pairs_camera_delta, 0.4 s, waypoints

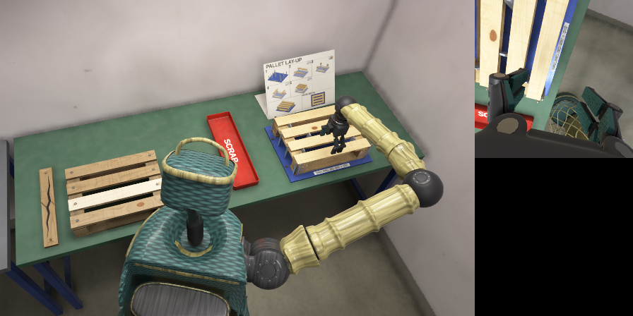R 414 -69 1712, -7 59 80, 33 77 -54, 95. Base. Camera 1568, 7 -58 -81

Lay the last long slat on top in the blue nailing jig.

done
